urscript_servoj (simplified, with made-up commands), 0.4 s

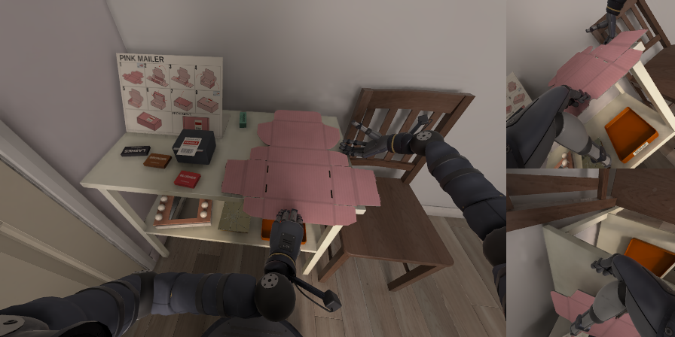R joints 58 42 -50 54 110 -51 97, 744 -282 837, 51 86 6, 29 -10 -95, 96, tips 15 -12 123, 21 106 124, 4 106 125, -13 107 122, -28 104 102. L joints 22 11 -80 122 -35 -90 64, 377 -76 736, 43 -9 -90, -87 20 -44, 96, tips 15 12 123, 22 -106 124, 4 -109 125, -13 -107 122, -28 -104 102. Torso joints 562. Base. Head 6 47. Camera 129 8 1273, 68 7 -73, 10 -99 0
right: servoj([1.0037, 0.7299, -0.8695, 0.9384, 1.9157, -0.8892, 1.7014])
right: rq_move(0)
right: set_thumb([0.015, -0.012, 0.123])
right: set_index([0.021, 0.106, 0.124])
right: set_middle([0.004, 0.106, 0.125])
right: set_ring([-0.013, 0.107, 0.122])
right: set_little([-0.028, 0.104, 0.102])
left: servoj([0.3892, 0.1958, -1.4006, 2.1350, -0.6082, -1.5720, 1.1135])
left: rq_move(0)
left: set_thumb([0.015, 0.012, 0.123])
left: set_index([0.022, -0.106, 0.124])
left: set_middle([0.004, -0.109, 0.125])
left: set_ring([-0.013, -0.107, 0.122])
left: set_little([-0.028, -0.104, 0.102])
set_torso([0.562])
set_base([0.000, 0.000, 0.0000])
set_head([0.1033, 0.8199])

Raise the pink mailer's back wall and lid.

right: servoj([1.0195, 0.6815, -0.8697, 0.8993, 1.9073, -0.8837, 1.6917])
right: set_middle([0.004, 0.105, 0.125])
left: servoj([0.3903, 0.1969, -1.3939, 2.1334, -0.5952, -1.5704, 1.1124])
left: set_index([0.022, -0.105, 0.124])
left: set_middle([0.003, -0.104, 0.126])
set_base([0.000, 0.000, 0.0004])
set_head([0.1021, 0.8205])
